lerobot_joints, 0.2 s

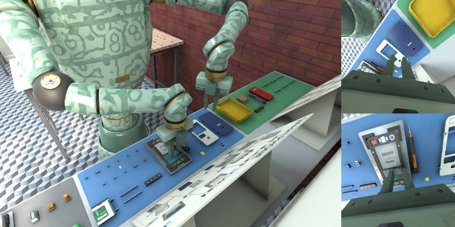R joints 67 3 -87 69 91 -97 97, 463 18 28, 1 -1 -100, 0 100 -1, 25. L joints 81 46 -94 108 103 -94 33, 434 204 112, 1 0 -100, 87 50 1, 20. Torso joints 369. Base. Camera 793 -236 542, -62 45 -64, 59 80 -1
{"right_j1.pos": 66.5, "right_j2.pos": 3.4, "right_j3.pos": -87.4, "right_j4.pos": 69.2, "right_j5.pos": 91.3, "right_j6.pos": -97.0, "right_j7.pos": 96.9, "right_grip.pos": 22, "left_j1.pos": 80.6, "left_j2.pos": 45.8, "left_j3.pos": -94.5, "left_j4.pos": 108.2, "left_j5.pos": 103.1, "left_j6.pos": -94.3, "left_j7.pos": 32.6, "left_grip.pos": 18, "t1.pos": 368.9, "forward.pos": 0.0, "left.pos": 0.0, "turn_left.pos": 0.0}

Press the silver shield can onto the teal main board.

{"right_j1.pos": 66.7, "right_j2.pos": 3.4, "right_j3.pos": -87.3, "right_j4.pos": 69.5, "right_j5.pos": 91.6, "right_j6.pos": -97.3, "right_j7.pos": 97.2, "right_grip.pos": 0, "left_j1.pos": 80.6, "left_j2.pos": 45.8, "left_j3.pos": -94.5, "left_j4.pos": 108.2, "left_j5.pos": 103.1, "left_j6.pos": -94.3, "left_j7.pos": 32.6, "left_grip.pos": 18, "t1.pos": 368.9, "forward.pos": 0.2, "left.pos": 0.0, "turn_left.pos": 0.0}
